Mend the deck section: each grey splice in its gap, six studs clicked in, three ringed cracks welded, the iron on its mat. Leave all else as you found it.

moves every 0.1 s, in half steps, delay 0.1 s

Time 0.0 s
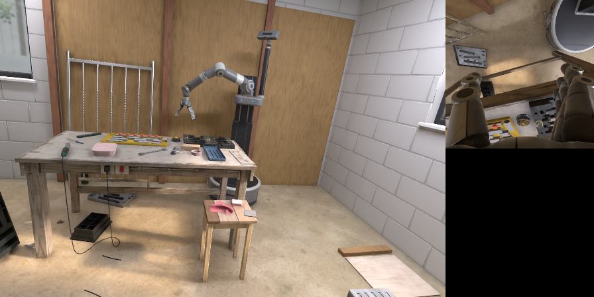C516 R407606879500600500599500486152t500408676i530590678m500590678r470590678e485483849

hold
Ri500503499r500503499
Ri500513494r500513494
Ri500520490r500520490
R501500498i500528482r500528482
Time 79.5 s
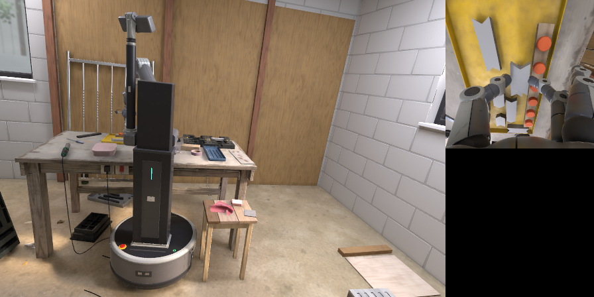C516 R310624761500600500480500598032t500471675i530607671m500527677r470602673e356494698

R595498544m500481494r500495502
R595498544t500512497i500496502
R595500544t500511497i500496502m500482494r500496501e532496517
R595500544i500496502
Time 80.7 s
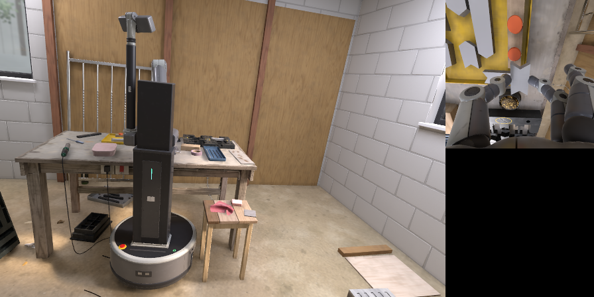C516 R374624790500600500481500598033t500471675i530596676m500527678r470594676e382494713

R595500544
R597498545
R595500544
R595500544
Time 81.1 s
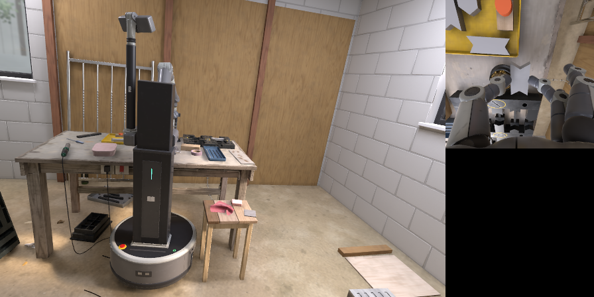C516 R395624800500600500481500598033t500471675i530595676m500527678r470594676e392498719

R596500542
R595498544
R593498543
R593500543
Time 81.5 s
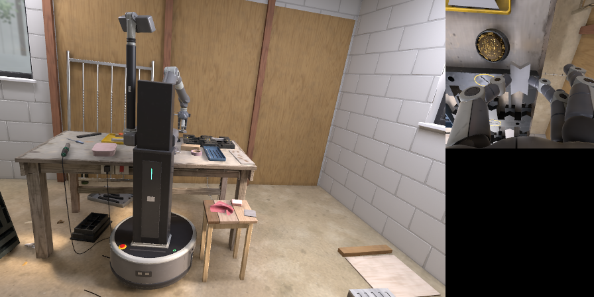C516 R417624810500600500481500598033t500471675i530595676m500527678r470594676e402504726

R595500544
R595500544
R592504542
R570520531
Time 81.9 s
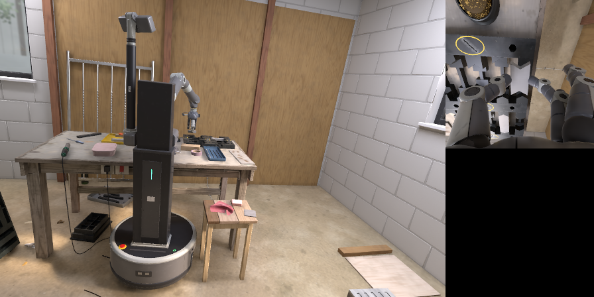C516 R438624819500600500481500598033t500471675i530595676m500527678r470594676e413514733

R544536520
R517528510
hold
R500498500
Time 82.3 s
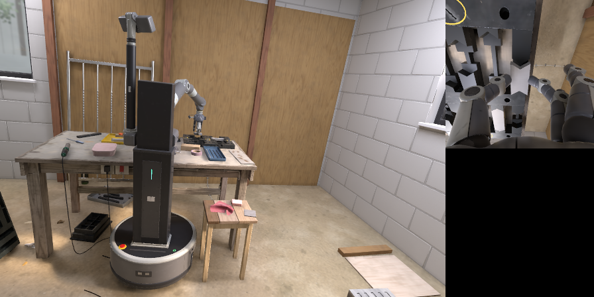C516 R449629824500600500481500598033t500471675i530595676m500527678r470594676e419524737

hold
hold
hold
hold
hold
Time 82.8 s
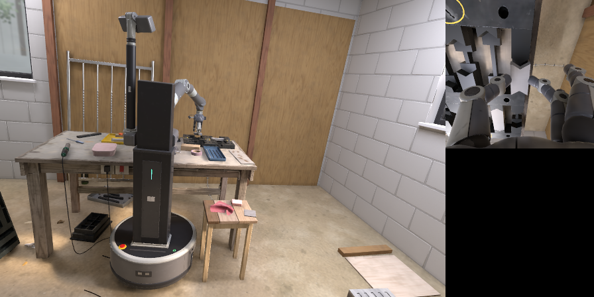C516 R449629824500600500481500598033t500471675i530595676m500527678r470594676e419523737

R499504497499502497500
R499506497501504494500
R497508498503502488500
R496506500502500485500
R494504499502500489500
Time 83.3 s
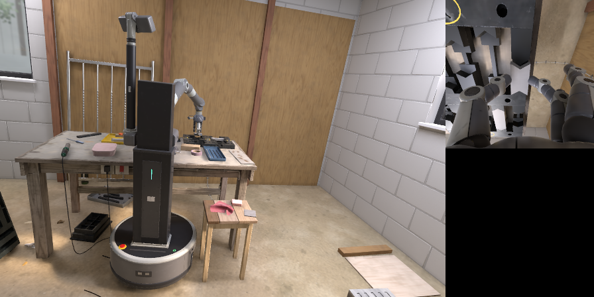C516 R449631824505600501483500598033t500471675i530595676m500527678r470594676e416522737

R494502499
R501502498499500506500
R503504502498500515500
R506512501498500515500
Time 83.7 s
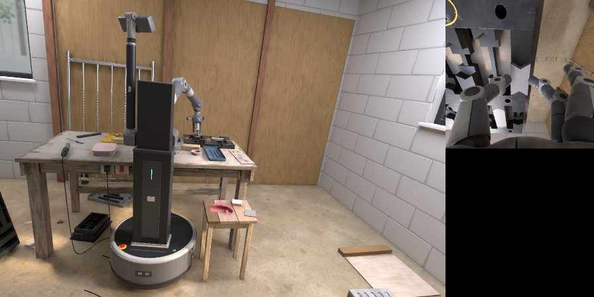C516 R448631823508600501483500599033t500471675i530595676m500527678r470594676e414522737

R504514500498500511500
R503516499
R502514501
R500508500
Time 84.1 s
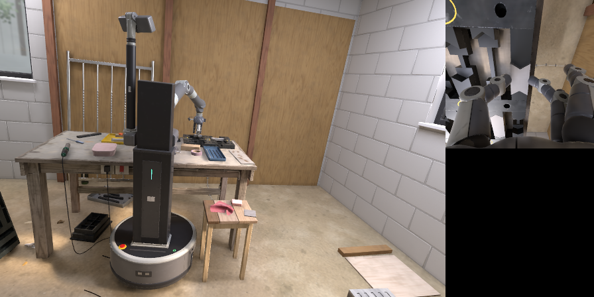C516 R448634824500600500483500599033t500471675i530595676m500527678r470594676e419526738

hold
hold
R500500500499500502500t500508498m500488497
Rt500503499m500496499
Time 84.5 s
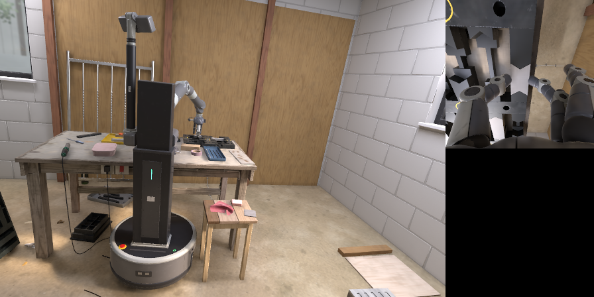C516 R448635824500600500483500599033t500471675i530595676m500527678r470594676e419526738

R501500498t500499500m500501500
Rt500498500m500502500
R500498500t500496500m500503500
R500492500
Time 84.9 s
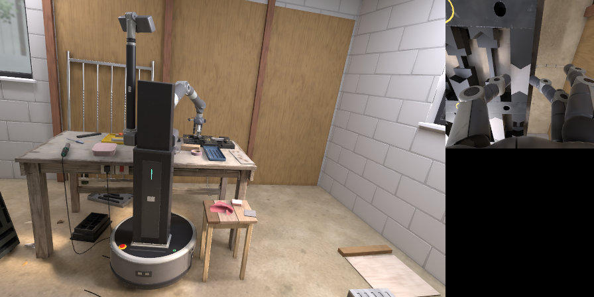C516 R448635824499600500483500599037t500469676i530595676m500529678r470594676e420526738

R497460498i500502499m500502500r500502499
R486434492i500514493r500514493
R457444471t500499500i500520489m500501500r500517491
R424474451i500520488r500521488e448430466
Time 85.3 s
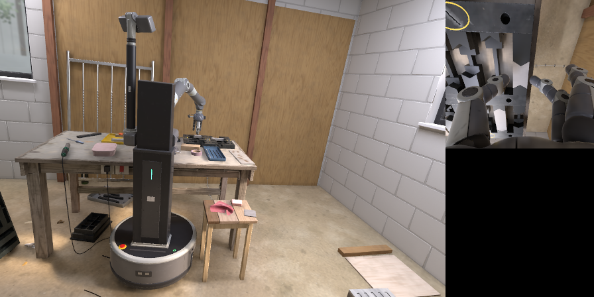C516 R446626822499600500483500599041t500467676i530602673m500531678r470601673e419521736

R409492442i500516489r500515490
R409498442i500511491r500512491
R410500440i500507494r500509493
R410500440i500503497
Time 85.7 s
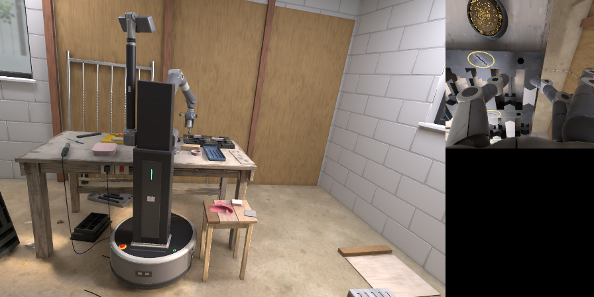C516 R427624810499600500483499599042t500466676i530621660m500532678r470620661e407507728

R408498439i500503497
R410498440
R411498443
R409500442498498499500i500503497
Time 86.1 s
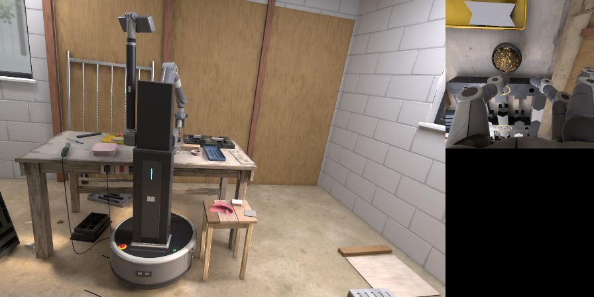C516 R406624797499600500483500599042t500466676i530619662m500532678r470625657e398497719

R410500440
R410498440i500503497
R410498440i500506494
R409500442
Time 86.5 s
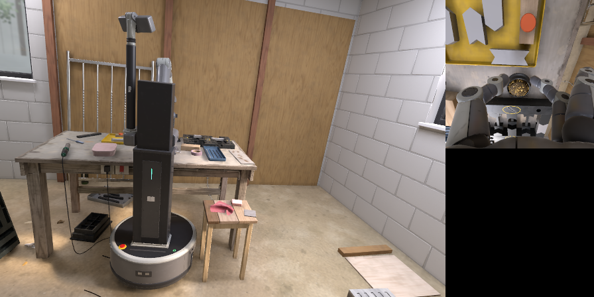C516 R386624784500600500482500598042t500466676i530618663m500532678r470625657e389490710

R409500442
R409500442
R412500441
R415506443
